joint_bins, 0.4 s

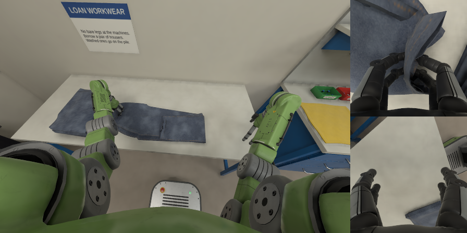R joints 30 -13 85 39 124 143 -56, 457 -409 119, 0 0 -100, -86 51 0, 126, tips 19 -74 146, 18 74 146, -18 75 146, -18 -74 146. L joints 30 42 14 38 144 116 22, 585 475 21, 0 -4 -100, 0 100 -4, 6, tips 19 14 145, 18 -8 143, -18 -10 144, -18 12 143. Torso joints 695. Base. Camera 105 7 730, 56 5 -82, 9 -100 0

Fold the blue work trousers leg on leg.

128 128 128 128 128 128 128 255 128 128 128 128 128 128 128 128 128 128 128 128 122 109 157 143 102 162 113 0 128 128 128 128 128 128 128 129 127 128 127 128 128 128 128 128
